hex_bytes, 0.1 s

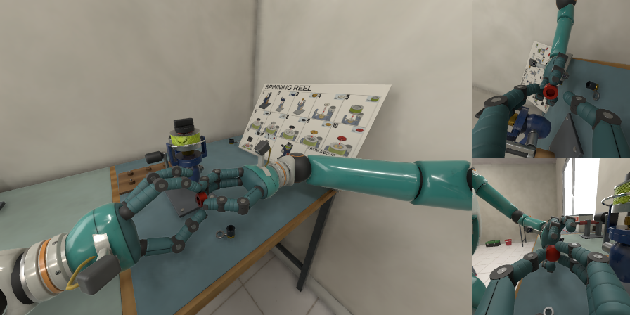R -49 179 213, -84 -5 -54, -54 0 84, 14, tips 0 -16 144, 12 14 146, -12 17 146. L -71 182 205, 79 -1 61, 20 94 -26, 47, tips 0 27 145, 12 -26 147, -12 -48 147. Base. Head -46 26. Camera 272, 0 43 90, 100 0 0

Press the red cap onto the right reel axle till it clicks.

8028157CB800800800FFD8008008008008008008008008008107F175C7DF7F581AA05800800800800800800800800800800800800800800
